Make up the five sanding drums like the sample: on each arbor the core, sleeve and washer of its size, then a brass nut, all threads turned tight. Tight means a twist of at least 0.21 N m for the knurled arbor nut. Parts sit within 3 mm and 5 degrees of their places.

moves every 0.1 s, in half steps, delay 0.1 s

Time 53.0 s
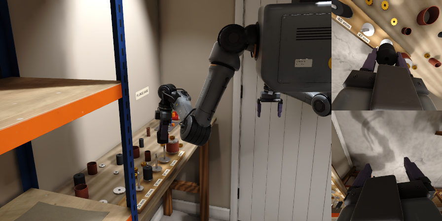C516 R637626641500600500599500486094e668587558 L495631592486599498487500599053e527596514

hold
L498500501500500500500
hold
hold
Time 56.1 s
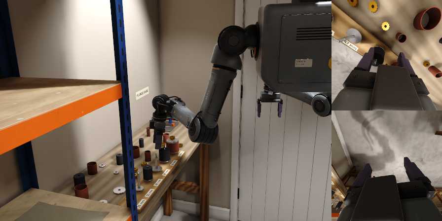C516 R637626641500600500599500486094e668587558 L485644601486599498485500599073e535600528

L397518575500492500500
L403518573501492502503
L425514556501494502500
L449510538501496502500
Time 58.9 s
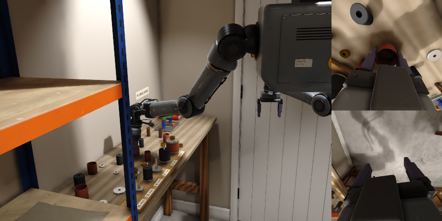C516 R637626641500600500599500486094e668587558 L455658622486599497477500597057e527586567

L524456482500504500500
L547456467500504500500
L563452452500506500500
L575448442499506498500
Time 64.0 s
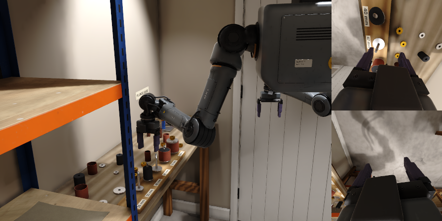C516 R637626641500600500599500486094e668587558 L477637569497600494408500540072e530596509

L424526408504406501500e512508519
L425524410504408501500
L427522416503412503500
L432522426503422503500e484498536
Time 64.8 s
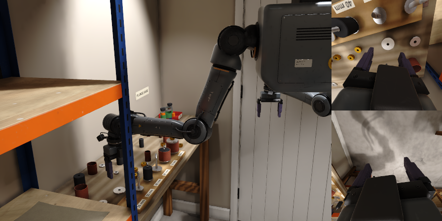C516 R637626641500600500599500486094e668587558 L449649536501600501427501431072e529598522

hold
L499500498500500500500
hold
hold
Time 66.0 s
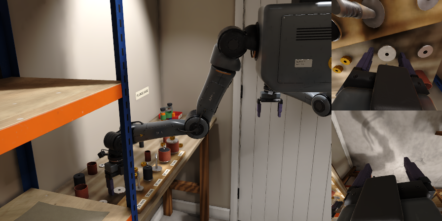C516 R637626641500600500599500486094e668587558 L449667536500600501428501431072e531597539

hold
L500500500500500500470
hold
hold
hold
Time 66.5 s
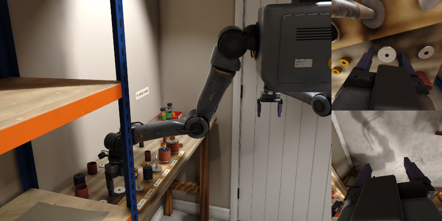C516 R637626641500600500599500486094e668587558 L449667536500600500428500431072e531597539

hold
hold
hold
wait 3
L499472498
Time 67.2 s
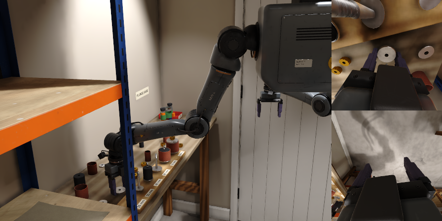C516 R637626641500600500599500486094e668587558 L449667536500600500428500431051e531597539

L499446498
L503438503500506500500
L511438516500514500500
L530448539500518500500
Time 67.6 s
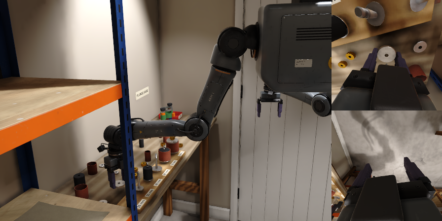C516 R637626641500600500599500486094e668587558 L449658536499600500426500432051e531598531

L552458562500520500500
L565464579501524498500
L571462585501526498500e517500459
L572460587502526499500e521502471
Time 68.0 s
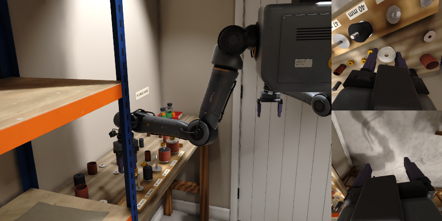C516 R637626641500600500599500486094e668587558 L459648548499600500416499445051e534599517

L575458588502526499500e508500479
L573460591499526498500
L571464591500526500500
L574472593502526499500
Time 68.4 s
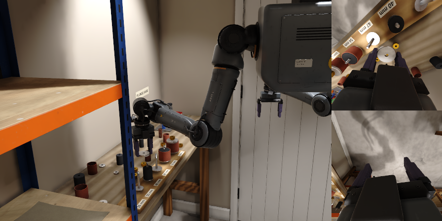C516 R637626641500600500599500486094e668587558 L476639568500600500407500463051e534598512

L575484590501526498500e500504527
L564494581500524500500e506506534
L552502568500518500500e505506532
L532514543502510499500e509506524
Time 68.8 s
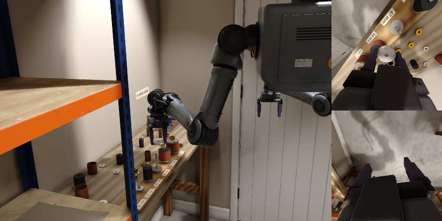C516 R637625641500600500599500486094e668587558 L493635589500600499401500483051e533599518

L514524519502504499500
L506518507
hold
hold
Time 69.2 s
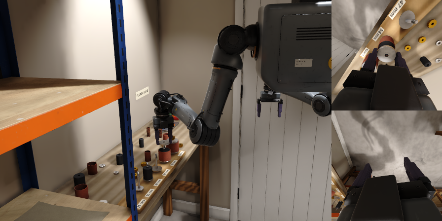C516 R637626641500600500599500486094e668587558 L497639593500600500401500486051e536600520

hold
L498508499
L498516499
L500520500
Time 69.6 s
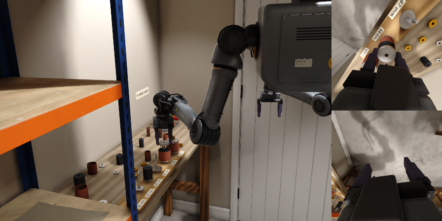C516 R637626641500600500599500486094e668587558 L496640593500600500401500486051e536600520

L500524500
L500524500
L500520500
L500512500
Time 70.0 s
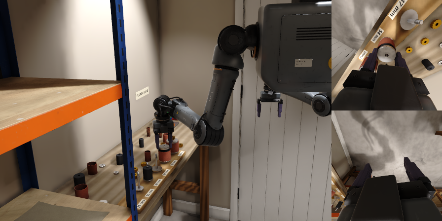C516 R637626641500600500599500486094e668587558 L496645593500600500401500486051e540601522

L500504500
hold
hold
L500500500500502500516
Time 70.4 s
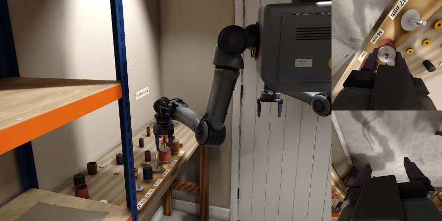C516 R637626641500600500599500486094e668587558 L496646593500600500401500486051e541601522

hold
hold
hold
hold
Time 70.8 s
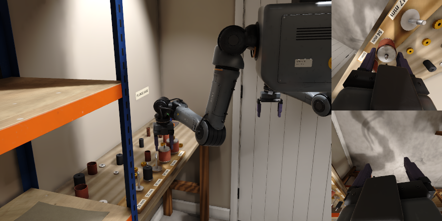C516 R637626641500600500599500486094e668587558 L496646593500600500401500487067e541601522

hold
L498496501
L498476501500502500500
L498458501498506501500
L485462500496514501500
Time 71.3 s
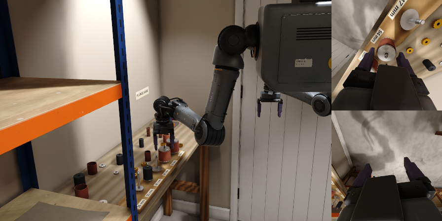C516 R637626641500600500599500486094e668587558 L496644593500600500401500488067e539601522

L470476503496520499496
L442490509492532500500
L414500513490544501492
L394510515488550502500
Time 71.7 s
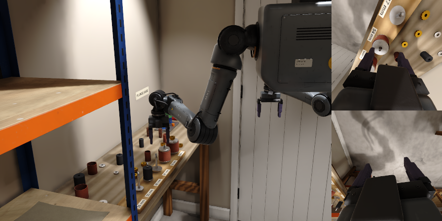C516 R637626641500600500599500486094e668587558 L486638594499600495400499509060e531598527

L388520515489554503497
L388526515489556505500
L388530517488556508496
L391532518488556510500
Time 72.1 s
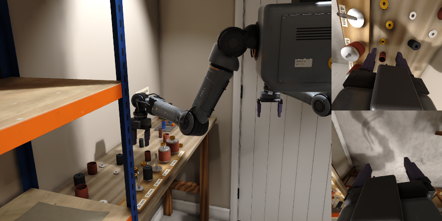C516 R637626641500600500599500486094e668587558 L465642597494599488410500544056e526596539

L396530516492552509500
L419524514494540508500
L445516510496526507500
L474508504499514504500
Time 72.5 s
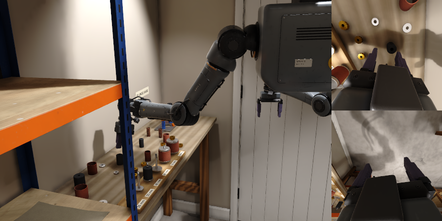C516 R637626641500600500599500486094e668587558 L442649601483597484434500575052e517588550

hold
L500500500
hold
hold
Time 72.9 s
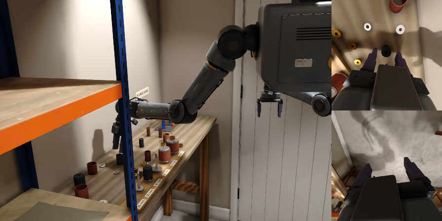C516 R637626641500600500599500486094e668587558 L440650601481597485437500578052e517588550

hold
L500530500
L500556500
L502556499
L500540500
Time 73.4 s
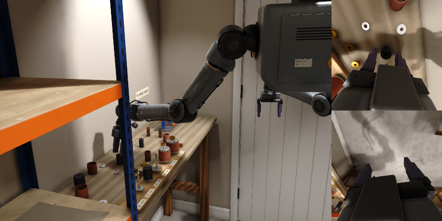C516 R637626641500600500599500486094e668587558 L439656601481597485437500578052e518587552

L498522501
hold
hold
L500500500500500500472
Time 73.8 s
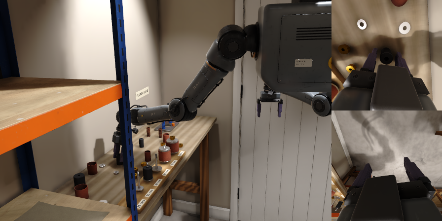C516 R637626641500600500599500486094e668587558 L439661601481597485437500578052e518587554

hold
hold
hold
hold
hold
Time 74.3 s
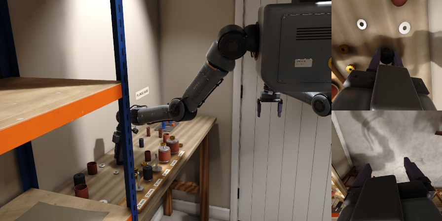C516 R637626641500600500599500486094e668587558 L439661601481597485437500578032e518587554

hold
hold
L500476500500500500490
L501452498500498500500
L506454484500494500500
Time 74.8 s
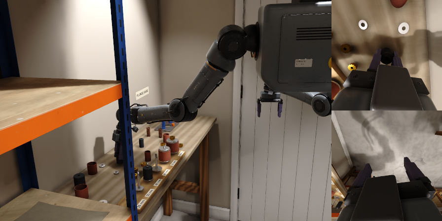C516 R637626641500600500599500486094e668587558 L439658601481597485437499577032e518587554

L513466467499492498500
L527472436499490498500
L536472410498486501500
L542472396498484501500
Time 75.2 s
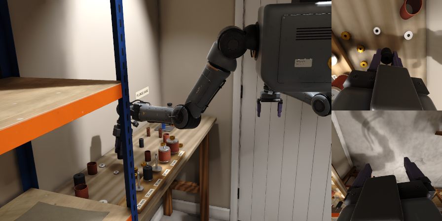C516 R637625641500600500599500486094e668587558 L444649591482597484432499573032e520592544

L543470393500484500500
L543470391499482498500
L544470389498482499500
L544470391498482499500e544506412
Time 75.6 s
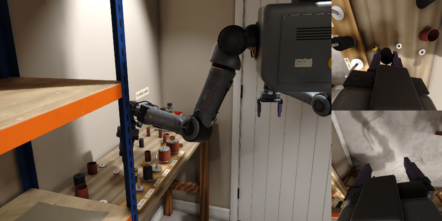C516 R637626641500600500599500486094e668587558 L455642564484597482422499562032e530597517

L544470391499482498500e550502416
L544470391500482500500e549496421
L543468393498484501500
L539472401498484499500
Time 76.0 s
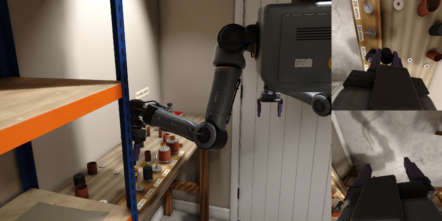C516 R637626641500600500599500486094e668587558 L465635540487597480415499552032e541597499

L533478415499486498500
L523494443500492500500
L512506471498496501500
L505506490
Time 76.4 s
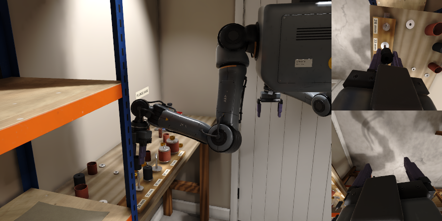C516 R637626641500600500599500486094e668587558 L470633526489597479411500546032e549596492

L499502498
hold
hold
L500510500
L498522501
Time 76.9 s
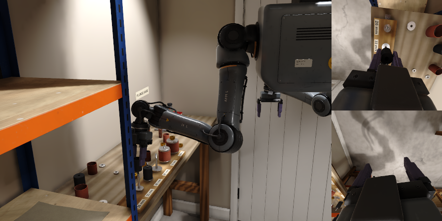C516 R637626641500600500599500486094e668587558 L470633526489597478411500545032e549596492

L501538502
L500552500
L500562500
L500564500
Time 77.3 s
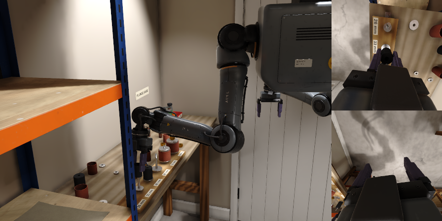C516 R637626641500600500599500486094e668587558 L470641526489597478411500545032e552597495

L501550502
L500532500
L500516500
hold
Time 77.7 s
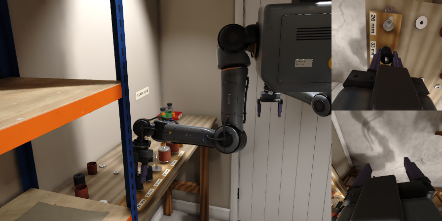C516 R637626641500600500599500486094e668587558 L470652526489597478411500545032e555599500

hold
L500500500502500499515
hold
hold
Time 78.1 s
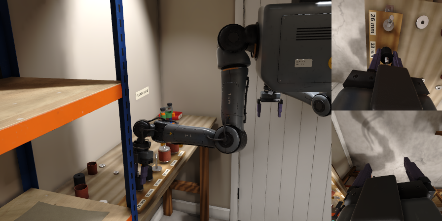C516 R637626641500600500599500486094e668587558 L470653526489597479411500545032e556600501

hold
hold
hold
L500494500
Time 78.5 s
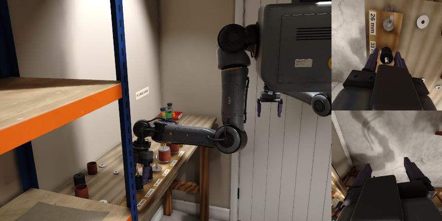C516 R637626641500600500599500486094e668587558 L470653526489597479411500545047e556600501

L500470500
L498444501498502501500
L494428500496512501500
L486426502496524501503
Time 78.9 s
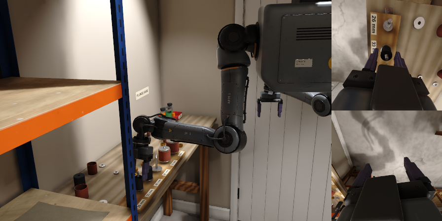C516 R637626641500600500599500486094e668587558 L470646526488597479411500546047e554598498

L464454513497530503500
L438488523495530504506
L410510533493536504500
L388520538493542506503
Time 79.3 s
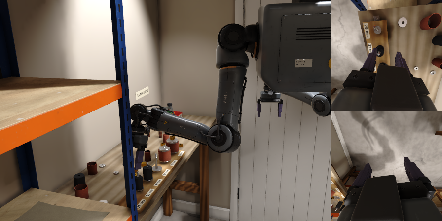C516 R637626641500600500599500486094e668587558 L462636529482596478423500563053e547597497

L379524543494546508500
L380526544495546510504
L380526544497546509500
L382526544497548509503
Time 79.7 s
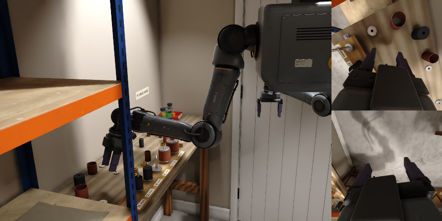C516 R637626641500600500599500486094e668587558 L433642539469593482452500588060e531598517

L382526544497546511500
L389524542499544511500
L412518535500536508500
L440514524500524506500
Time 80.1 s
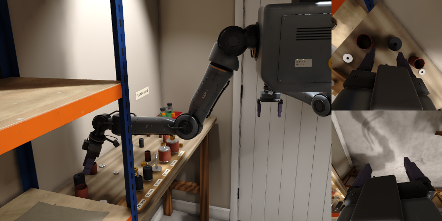C516 R637626641500600500599500486094e668587558 L410647547459591492481500598063e519593526

L472508512501512504500
L493504504501504502503
L500502500500500500500
hold
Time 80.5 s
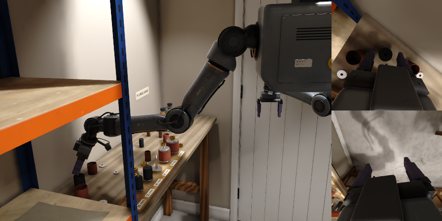C516 R637626641500600500599500486094e668587558 L402649551456590497492500600063e513589529

hold
hold
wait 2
L500530500
L502558499
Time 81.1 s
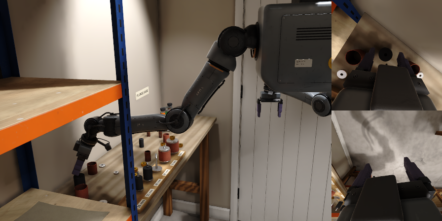C516 R637626641500600500599500486094e668587558 L402649551456590497492500600066e513589529

L502558499
L500544500
L498524501
hold
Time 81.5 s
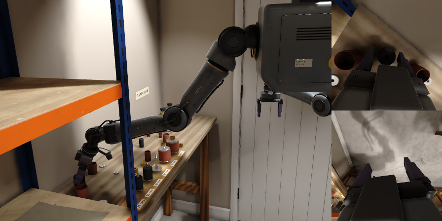C516 R637626641500600500599500486094e668587558 L402660551456590497492500600066e511588531

hold
L500500500500500500472
hold
hold
hold
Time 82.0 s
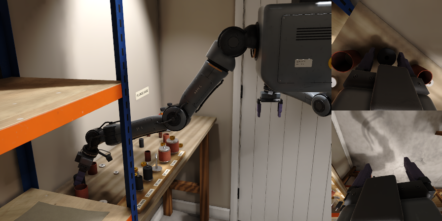C516 R637626641500600500599500486094e668587558 L402661551456590497492500600066e511587531

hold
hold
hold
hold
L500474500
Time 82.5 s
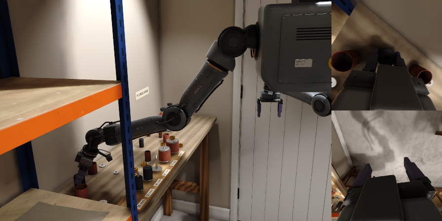C516 R637626641500600500599500486094e668587558 L402661551456590497492500600046e511587531

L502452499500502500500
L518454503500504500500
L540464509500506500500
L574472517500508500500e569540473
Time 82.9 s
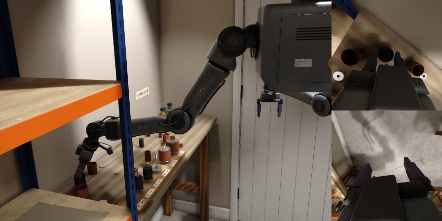C516 R637626641500600500599500486094e668587558 L405653551456590498494500600047e514590529

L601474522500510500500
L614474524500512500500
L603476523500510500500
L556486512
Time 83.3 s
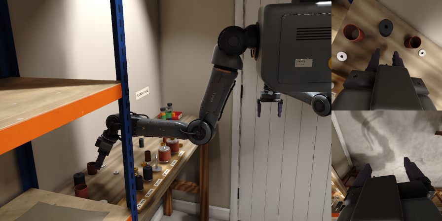C516 R637626641500600500599500486094e668587558 L427646556456590501502500600038e533599523

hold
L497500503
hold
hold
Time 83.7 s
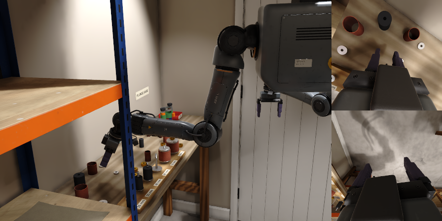C516 R637626641500600500599500486094e668587558 L431645557456590501503500600038e539601521

hold
hold
L480502498500500500505
L458506494500502500514
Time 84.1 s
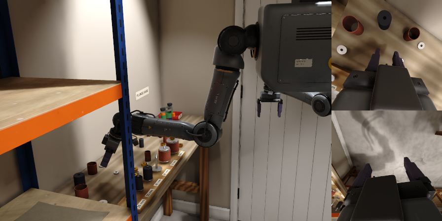C516 R637626641500600500599500486094e668587558 L430645557456590501503500600038e539601521

L432506489500504500500
L414508484500504500522
L410510485500504500500
L414510486500504500503
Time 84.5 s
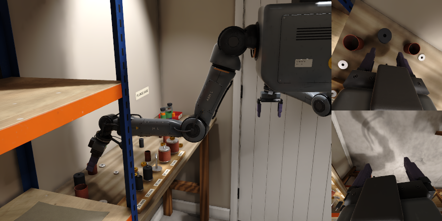C516 R637626641500600500599500486094e668587558 L414647554456590503505500600062e527597526

L434506488
L458504492
L482502495
L496500499
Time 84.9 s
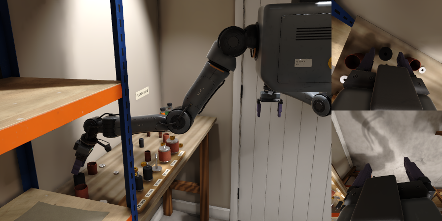C516 R637626641500600500599500486094e668587558 L402649552456590503507500600065e514590529

hold
hold
L500530500
L499558498
L502560499
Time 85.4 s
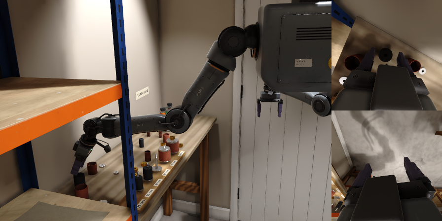C516 R637626641500600500599500486094e668587558 L401651552456590503507500600065e513589529

L500544500
L500524500
hold
hold
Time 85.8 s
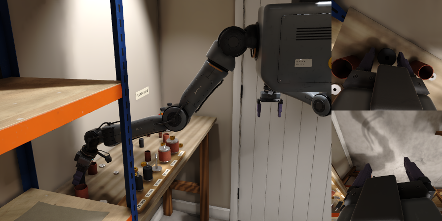C516 R637626641500600500599500486094e668587558 L401661552456590503507500600065e510587530

L500500500500500500473
hold
hold
hold
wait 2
